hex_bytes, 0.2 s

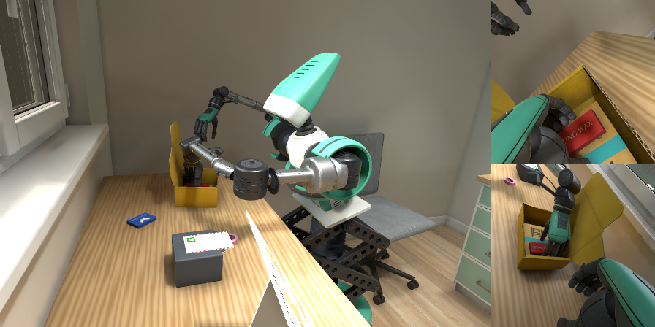R -152 316 1334, 1 100 1, -55 1 -84, 47, tips 15 16 124, 21 78 125, 4 78 126, -12 78 122, -27 80 110. L -172 466 1130, 1 100 0, 8 -1 -100, 60, tips 15 -11 125, 21 -87 125, 4 -85 125, -13 -82 122, -28 -84 109. Base. Camera 495, 1 31 95, 100 -5 0

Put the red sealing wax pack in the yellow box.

8008008008008008008478008008008008008008008008008008008008008008007FE8067E380080080077080D7A47F380081180080181F802800800800800800800800800800
